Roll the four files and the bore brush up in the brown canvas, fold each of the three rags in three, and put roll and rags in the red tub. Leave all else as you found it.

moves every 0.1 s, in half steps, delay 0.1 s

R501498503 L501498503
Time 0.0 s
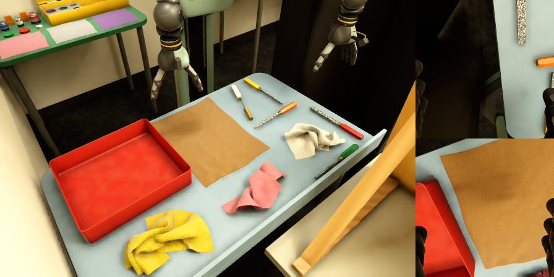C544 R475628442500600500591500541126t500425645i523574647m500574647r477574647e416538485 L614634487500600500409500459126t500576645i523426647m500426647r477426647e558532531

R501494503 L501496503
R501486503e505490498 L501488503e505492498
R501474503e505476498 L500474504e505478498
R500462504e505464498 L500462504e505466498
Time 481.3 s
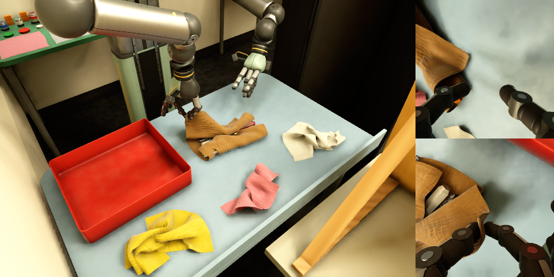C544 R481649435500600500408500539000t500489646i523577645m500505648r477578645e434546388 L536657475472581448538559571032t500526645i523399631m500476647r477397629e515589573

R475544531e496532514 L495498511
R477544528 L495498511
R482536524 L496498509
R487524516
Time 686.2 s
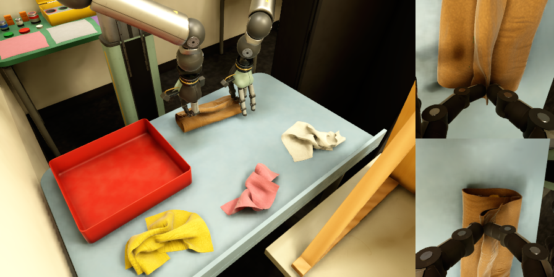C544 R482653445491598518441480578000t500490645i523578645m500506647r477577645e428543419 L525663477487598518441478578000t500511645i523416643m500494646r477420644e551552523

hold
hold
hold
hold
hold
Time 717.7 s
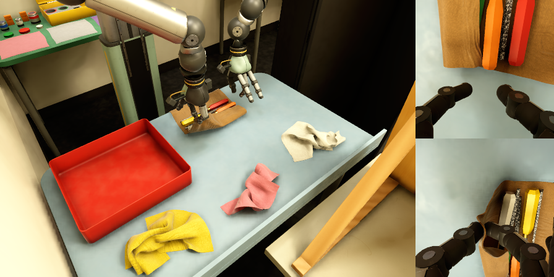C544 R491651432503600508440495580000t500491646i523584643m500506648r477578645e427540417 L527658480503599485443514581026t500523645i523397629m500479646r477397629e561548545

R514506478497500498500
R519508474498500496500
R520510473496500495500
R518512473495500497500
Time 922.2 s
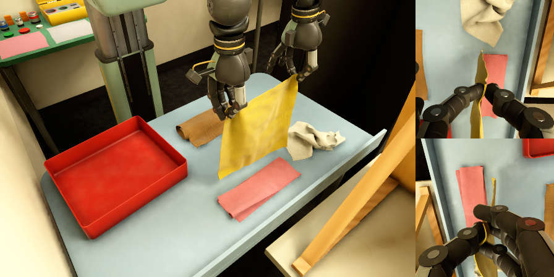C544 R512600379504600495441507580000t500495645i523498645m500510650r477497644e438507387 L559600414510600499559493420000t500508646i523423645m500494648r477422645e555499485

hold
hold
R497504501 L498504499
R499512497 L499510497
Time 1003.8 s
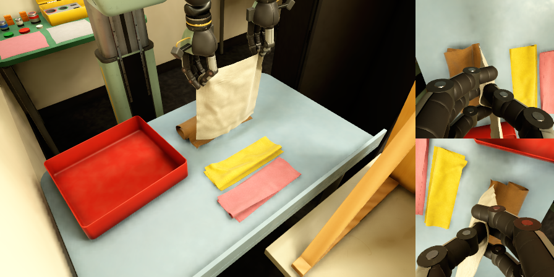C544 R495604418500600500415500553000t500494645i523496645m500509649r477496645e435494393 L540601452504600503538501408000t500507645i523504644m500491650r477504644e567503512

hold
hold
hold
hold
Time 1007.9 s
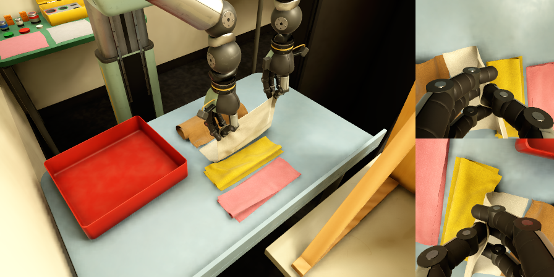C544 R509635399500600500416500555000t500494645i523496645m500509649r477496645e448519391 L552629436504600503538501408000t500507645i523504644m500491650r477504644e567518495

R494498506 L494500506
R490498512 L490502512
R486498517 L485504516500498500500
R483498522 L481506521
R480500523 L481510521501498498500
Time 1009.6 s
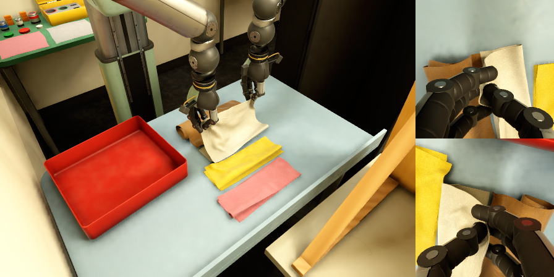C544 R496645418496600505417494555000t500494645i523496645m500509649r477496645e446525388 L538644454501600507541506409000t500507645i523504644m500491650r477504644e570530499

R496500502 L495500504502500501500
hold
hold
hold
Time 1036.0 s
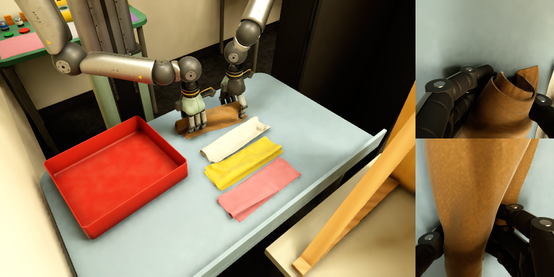C544 R486669442500600500559500419035t500452645i523513647m500505648r477503647e396603446 L522670468500600501559501419033t500549645i523500647m500498647r477490648e558544508

hold
Li500501499r500507497
Lt500494500m500504498
hold
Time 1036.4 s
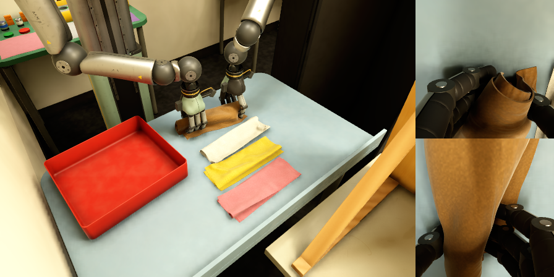C544 R486669442500600500559500419035t500452645i523513647m500505648r477503647e396603446 L522670468500600501559500419030t500546645i523503646m500499647r477491648e558544507

hold
hold
hold
hold
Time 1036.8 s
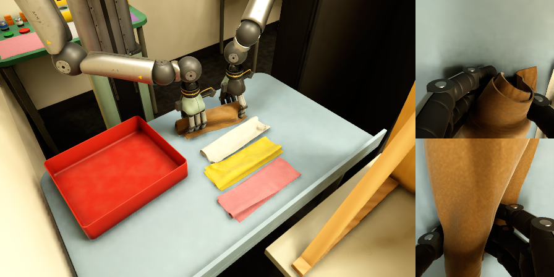C544 R486669442500600500559500419035t500452645i523513647m500505648r477503647e396603446 L522670468500600501559501419030t500546645i523503645m500499647r477491648e558544507

hold
R497498501 L498496499
R497494501 L498492499
R499488502 L497486501
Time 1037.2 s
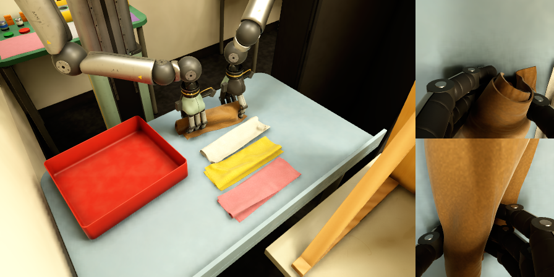C544 R486669442500600500559500419035t500452645i523513647m500505648r477503647e396603446 L522670468500600501559501419029t500546645i523503645m500499647r477491648e558544507

R499484502 L497482501
R497478501 L497476501t500495500
R497474501t500506500i500495498m500496498r500498499 L497472501
R497470501t500505500i500495499m500496499r500497499 L497468501
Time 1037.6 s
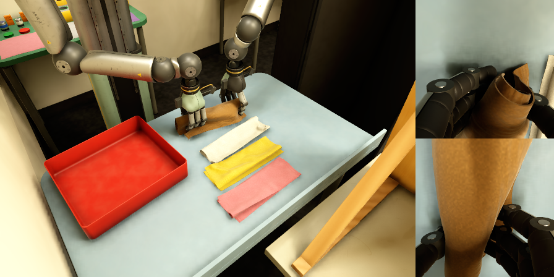C544 R486665442500600500560500420028t500456645i523510646m500502646r477501646e396603447 L522666468500600500559500419028t500545645i523503645m500499647r477494647e559543508

R497468501t500505500 L497468501r500504499
R497472501m500497499r500497500 L497472501t500495500
R499478502t500505500i500495499m500497499 L499480502r500504499
L497490501
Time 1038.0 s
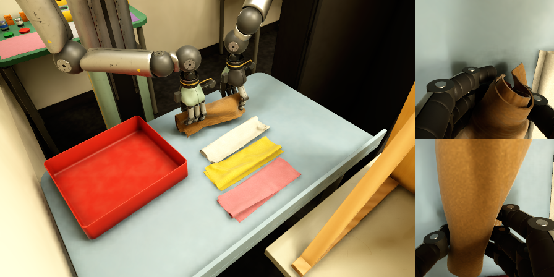C544 R486660442500600500560500420024t500458645i523509647m500501646r477498645e396603449 L522660468500600500559500419027t500544645i523503645m500499647r477494647e560539510

Lr500505498
Rt500505500i500494499m500497499
hold
Ri500494498 L497496501498498499500
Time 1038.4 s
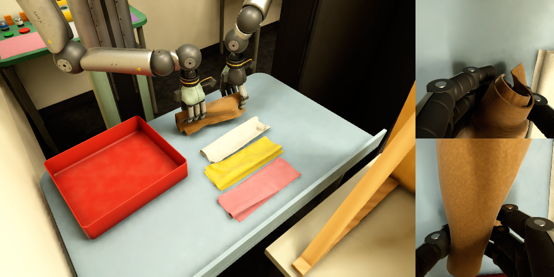C544 R486659442500600500560500420022t500460645i523508648m500500647r477497646e396603449 L522659468500600501559501419027t500544645i523503645m500499647r477494647e560539511

hold
hold
hold
Rt500505499
hold
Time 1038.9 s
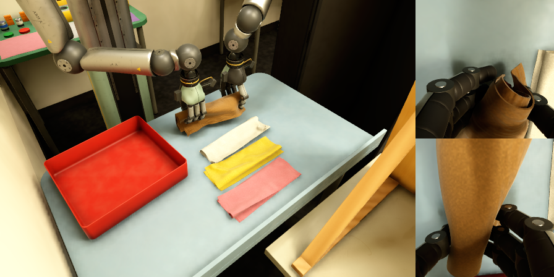C544 R486659442500600500560500420022t500460645i523507648m500500647r477497646e396603449 L522659468500600500560500420027t500544645i523503645m500499647r477494647e560539511

R497496501
R496488499 L497488501
R496476499498498499500 L496476499498498499500
R495462497497496498500 L493460500497498498500
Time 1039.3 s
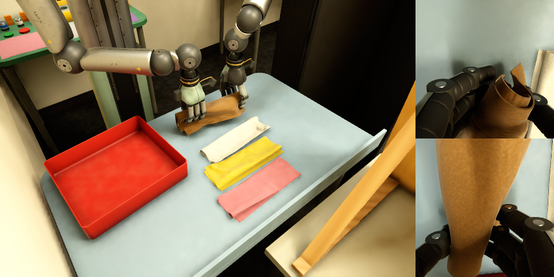C544 R486658442500600500560500420021t500461645i523508648m500500647r477497646e396603449 L522659468500600500560500420027t500544645i523503645m500499647r477494647e560538511

R493450496495496497500 L491450499495496497500
R492446494495496497500e501500510 L491448499496496495500
R492452494497496498500 L489452498496496495500
R488464489497496498500 L483462493495494497500
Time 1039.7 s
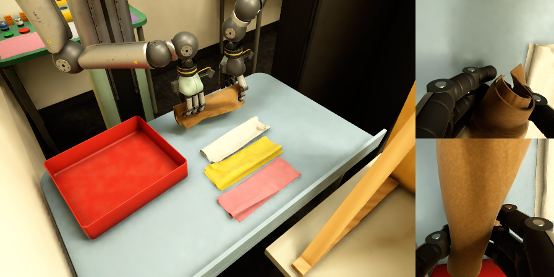C544 R485648441502600497561496421021t500461645i523508648m500500647r477497646e395603450 L521649468502600497561496421027t500543645i523503645m500499647r477494647e562534514

R479472484497494498500 L474472488497494498500
R468476476497494498500 L463478483497494498500
R461480469497494498500 L453478476497494498500
R454482465497492498500 L445480471497494498500
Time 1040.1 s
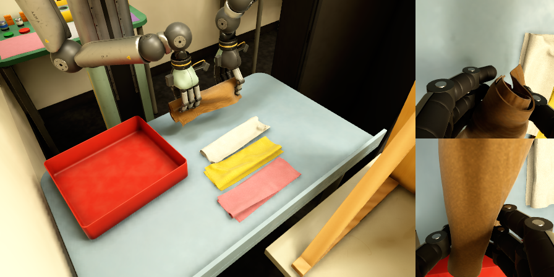C544 R481642437504600494564493423021t500461645i523507647m500500647r477497646e392604451 L516643465504600494564493424027t500543645i523503645m500499647r477494647e562533511

R449484461497492498500 L442484469497494498500e486506423
R449488464498494499500i500495498 L442488469497494498500
R451492465497494501500 L445492471498494499500
R454494467497494501500 L448494473498494499500
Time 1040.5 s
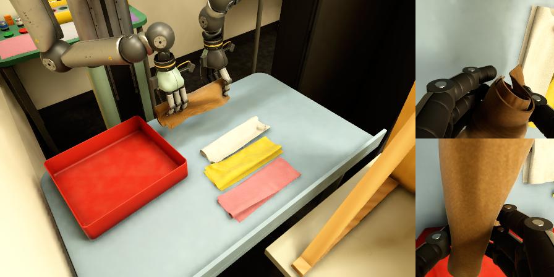C544 R471639429506600493568490427020t500461645i523507647m500500647r477497646e383604454 L505640459506600492567490427027t500543645i523503645m500499647r477495647e559535496

R458496470499494502500 L452496475498494499500
R459498471 L453498476500494500500
R461498472500496500500 L455498477
R461498472500494500500 L454498475499496502500
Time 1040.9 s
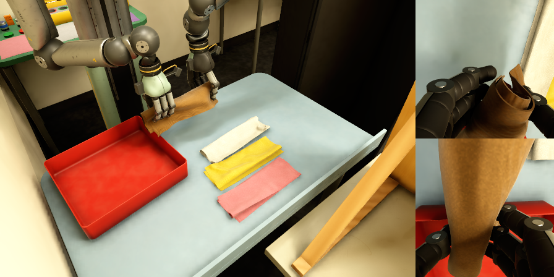C544 R463639422506599492570490429020t500461645i523507647m500500647r477497646e378604457 L496639454507599492570490429027t500543645i523503645m500499647r477495647e553538482

R459498471500494500500 L454498475499494502500e465498444
R460498473499496502500 L453498476500494500500e462486434
R460498473499496502500 L455496477498496499500e462486439
R458498472499494502500 L453496476498496499500e462498449
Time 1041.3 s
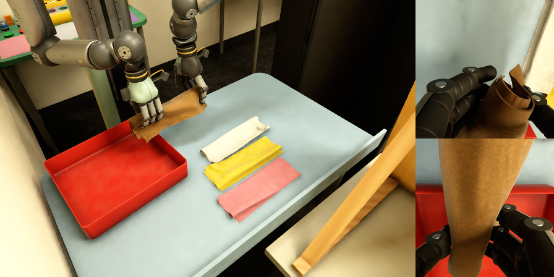C544 R454639415506600492573490432020t500462645i523506647m500500647r477497646e374603461 L485639448506600492573490432027t500543645i523503645m500499647r477495647e545538469

R460498473 L455498477500496500500e460496452
R460498473498496499500e501496524 L455498477499496502500e457484450
R460498473500494500500e504496527 L456498476499496502500e457488452
R458498472e506496521 L453498474500494500500e456500459
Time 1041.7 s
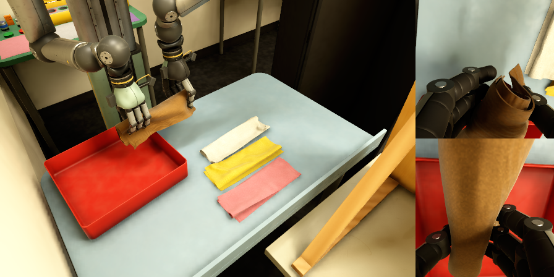C544 R446639409506599492575490434020t500462645i523506647m500500647r477497646e372602466 L476639443506599492575490434027t500543645i523503645m500499647r477495647e536536457

R458498470499496502500e507496519 L450498474500494500500e454506465
R453498469499494502500 L448498473499496502500e450490460
R452498468499494502500 L445498471497496501500e443482455
R452498468500496500500 L445498471498494499500e440492460
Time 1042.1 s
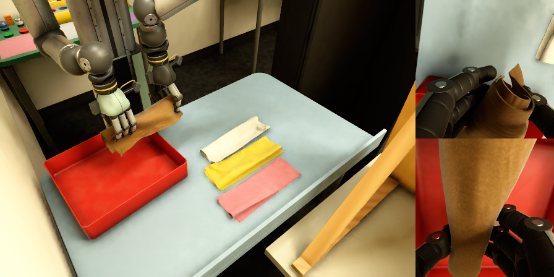C544 R436639402506600492577490437020t500462645i523506647m500500647r477497646e374601471 L465639436506600492577490437027t500543645i523503645m500499647r477495647e525536448

R452498468500496500500 L445498471500494500500e449504471
R453500469497494501500e511498505 L447498472499496502500e452508478
R456500469497494501500e499500497 L451500472499496502500e453508481
R457500471499496502500e496502492 L452500475499496502500
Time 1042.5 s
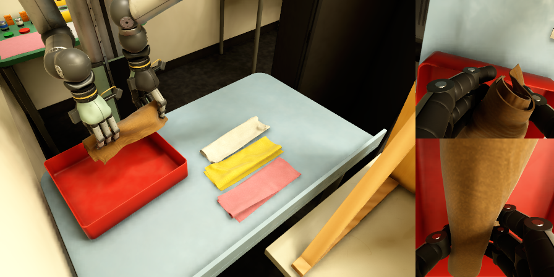C544 R425639394507599492580490440020t500462645i523506647m500500647r477497646e378600475 L453640429506599492579490440026t500543645i523503645m500499647r477495647e513536441

R459500475e497504491 L455500477497496501500
R464500478499498502500e493504488 L458500480
R469500482e491502489 L463502483500498500500
R472510484502498501500e495502489 L468510486
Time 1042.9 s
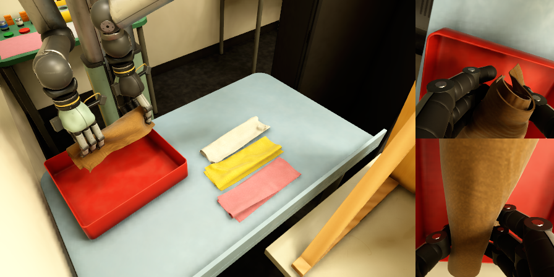C544 R416640388506599492581490442020t500462645i523506647m500500647r477497646e378600474 L443640424506599492581490442026t500543645i523503645m500499647r477495647e504537438

R476520486503498502500e501504491 L473522490501500503500
R479524491502500504500e501504491 L479526491502500504500e485530504
R486524496502500504500e498504492 L484524494502500504500e491532506
R491516499e497502493 L491516499
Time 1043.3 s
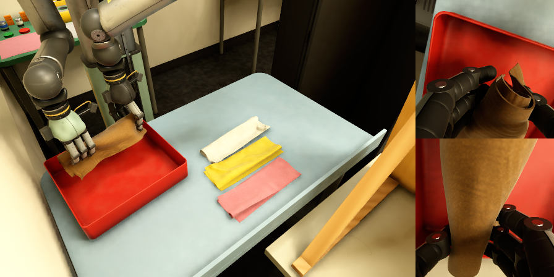C544 R410644384505600494581492442020t500462645i523506647m500500647r477497646e378601473 L437645420505600494581492442026t500543645i523503645m500499647r477495647e498541437

hold
L501498503500500500500
hold
hold
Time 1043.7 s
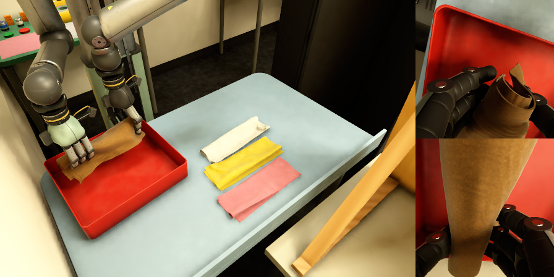C544 R409646384504600494581493442020t500462645i523506647m500500647r477497646e378601472 L436647420504600494581493442026t500543645i523503645m500499647r477495647e497544438

hold
R502496504 L503498502
R504496505 L505498503
hold
hold
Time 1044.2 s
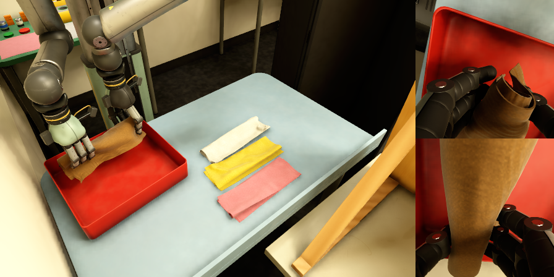C544 R409646384504600494581493442020t500462645i523506647m500500647r477497646e378601472 L436647420504600495581494442026t500543645i523503645m500499647r477495647e498544438

hold
R499510504502500501500 L501510503502500501500
R499526504503500502500 L499526504
R501536506503500502500 L499538504503498502500
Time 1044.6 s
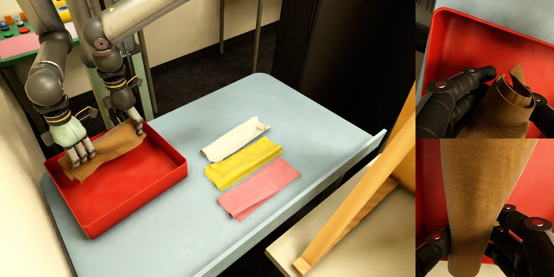C544 R409647384504600495581494442020t500462645i523506647m500500647r477497646e377601472 L436648420504600495581494442026t500543645i523503645m500499647r477495647e498544438

R499540504503500502500 L499542504503498502500
R499538504505500503500 L501536503502500504500e503534514
R499532504505498503500 L501532503504500505500e507540519
R502524504503498502500 L503526502e504530515
